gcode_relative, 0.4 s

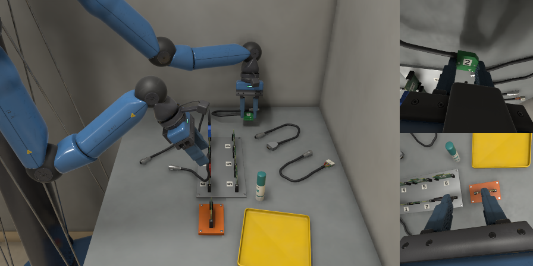R 497 -50 209, 49 16 -86, 22 -97 -6, 50. L 572 399 52, 5 -33 -94, 99 12 1, 35. Base. Camera 687 -875 873, -19 79 -58, 98 21 -2

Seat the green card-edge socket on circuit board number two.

T2 G91 G1 X-0.2 Y-1.8 Z1.7 A0.7 B-0.3 C-1.3 S0.0
